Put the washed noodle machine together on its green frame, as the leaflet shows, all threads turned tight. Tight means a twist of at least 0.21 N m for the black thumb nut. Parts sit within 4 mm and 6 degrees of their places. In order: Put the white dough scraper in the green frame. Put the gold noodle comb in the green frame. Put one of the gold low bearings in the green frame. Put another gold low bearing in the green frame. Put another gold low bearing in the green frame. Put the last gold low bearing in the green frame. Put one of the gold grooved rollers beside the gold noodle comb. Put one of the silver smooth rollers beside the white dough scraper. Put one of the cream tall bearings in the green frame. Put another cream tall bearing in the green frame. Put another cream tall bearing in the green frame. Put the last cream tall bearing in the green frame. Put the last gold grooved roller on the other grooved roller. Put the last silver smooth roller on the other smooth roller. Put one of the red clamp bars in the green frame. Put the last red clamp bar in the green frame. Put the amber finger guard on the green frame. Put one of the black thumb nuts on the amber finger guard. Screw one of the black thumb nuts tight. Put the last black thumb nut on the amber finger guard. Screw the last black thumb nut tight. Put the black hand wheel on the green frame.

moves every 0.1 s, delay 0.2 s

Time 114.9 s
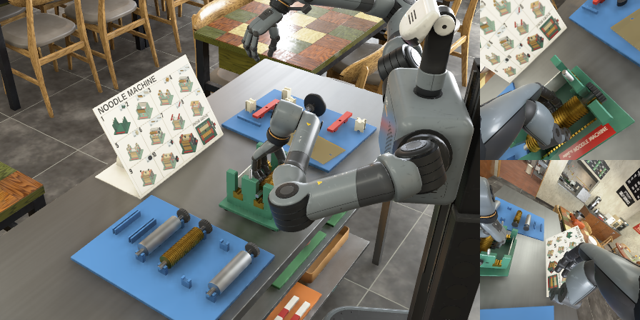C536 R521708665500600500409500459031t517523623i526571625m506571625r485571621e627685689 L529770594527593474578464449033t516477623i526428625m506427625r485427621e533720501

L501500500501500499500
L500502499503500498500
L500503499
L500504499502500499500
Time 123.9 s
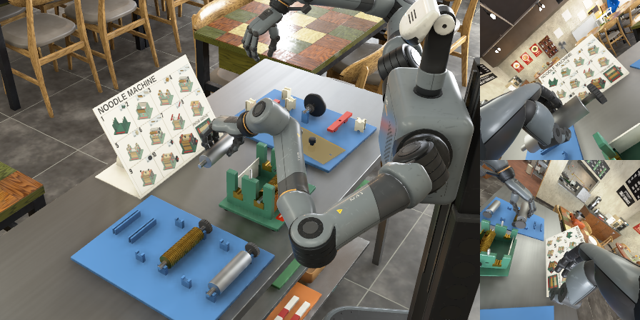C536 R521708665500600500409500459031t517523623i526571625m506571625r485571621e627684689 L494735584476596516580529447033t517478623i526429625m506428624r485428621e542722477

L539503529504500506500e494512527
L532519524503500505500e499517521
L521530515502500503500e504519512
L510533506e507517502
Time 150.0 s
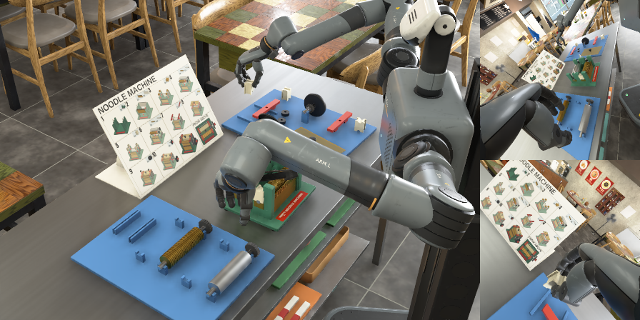C536 R512745686499600501405499531019t516529623i525564625m506565625r486558621e624680689 L504708486500600500525500403041t516482624i526425625m506424624r485425621e591677444

R497488450499481500500
R497489450499482499500
R496489450500482499500
R496489450500482500500
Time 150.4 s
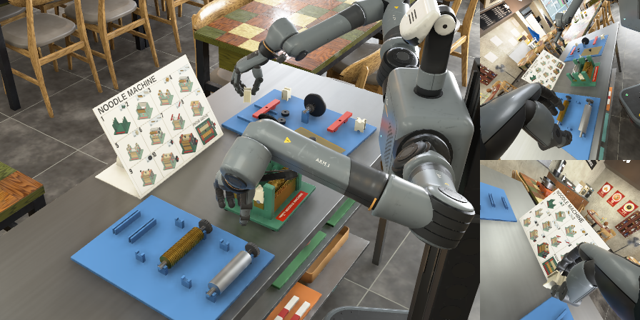C536 R510740663499600501400499502019t516529623i525564625m506565625r486558621e620678689 L504708486500600500525500403041t516482624i526425625m506424624r485425621e591677444

R497489450499482500500
R497488451499482500500e475490496
R496488451500482500500e473486494
R496488450500482500500e470487492
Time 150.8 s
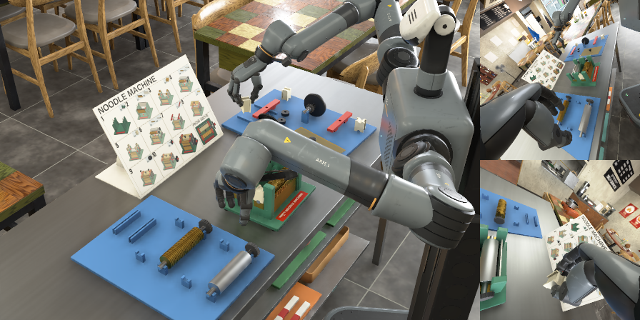C536 R508735641500600500403500475019t516529623i525564625m506565625r486558621e611677689 L504708486500600500525500403041t516482624i526425625m506424624r485425621e591677444

R496490450499481500500
R496489450499481500500
R497488451500482500500
R497488451500482500500
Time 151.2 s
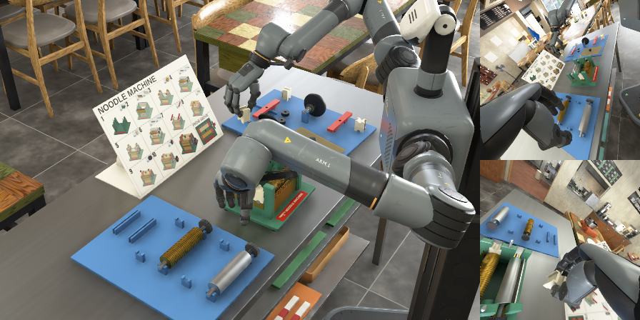C536 R506730619499600500414500449019t516529623i525564625m506565625r486558621e598671686 L504708486500600500525500403041t516482624i526425625m506424624r485425621e591677444

R496491451499482500500
R496501452499483500500e466493479
R497513457499485500500
R498526473499490500500
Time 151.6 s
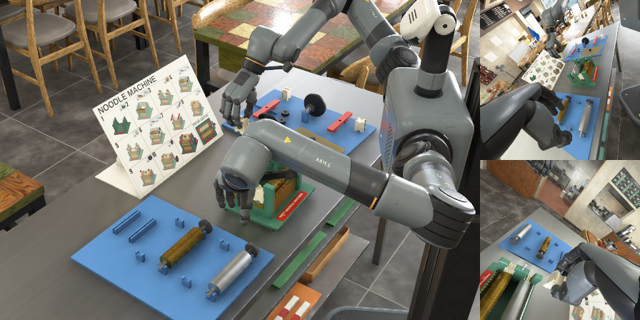C536 R504725597500600500432500427019t516529623i525564625m506565625r486558621e583667678 L504708486500600500525500403041t516482624i526425625m506424624r485425621e591677444

R499535489t503511497
R500536499499499501500
R501533501e493508499
R501528501
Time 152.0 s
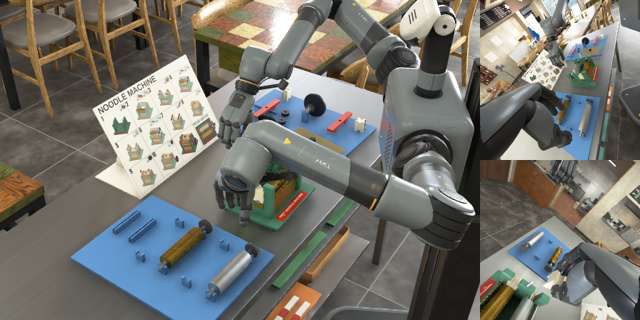C536 R503735584500600500444500417019t516529623i525564625m506565625r486558621e571669672 L504708485500600500525500403041t516482624i526425625m506424624r485425621e591677444

R501522500500500500500
R501513499
hold
hold
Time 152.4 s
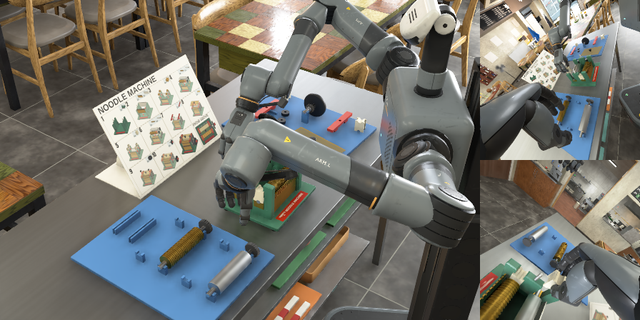C536 R503748584499600499445499417019t517529623i525564625m506565625r486558621e569672672 L504708486500600500525500403041t516482624i526425625m506424624r485425621e591677444

hold
R500500501
hold
R499501501502500500500
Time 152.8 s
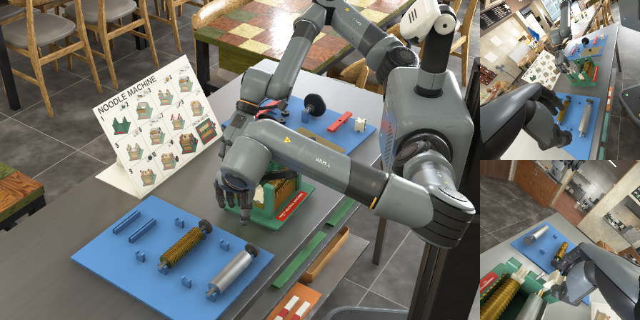C536 R503749584499600499445499417019t517529623i525564625m506565625r486558621e568673672 L504708486500600500525500403041t516482624i526425625m506424624r485425621e591677444

R498502501503500500500t501511497
R499505501
R500508500
R500510500500500501500
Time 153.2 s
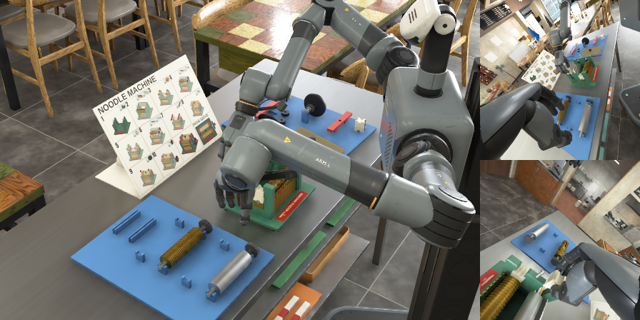C536 R503750584499600502445501417019t517529623i525564625m506565625r486558621e568673671 L504708486500600500525500403041t516482624i526425625m506424624r485425621e591677444

R499511500499500501500
R499515500497500502500
R499518499495500503500
R500515499496500503500
